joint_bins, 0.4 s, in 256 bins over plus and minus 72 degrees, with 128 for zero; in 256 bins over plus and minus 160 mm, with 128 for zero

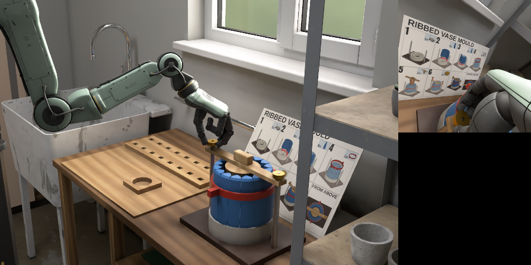R joints 37 5 109 -14 -80 22, 477 -338 251, 1 0 -100, 49 -87 0, 23, tips 19 33 148, 31 75 150, 8 75 150, -14 52 68. Torso joints 831. Camera -701 -1155 814, 75 56 -35, 59 -80 0

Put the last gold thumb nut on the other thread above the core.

122 131 125 112 119 154 51 126 115 131 129 134 130 129 135 130 128 128 128 128
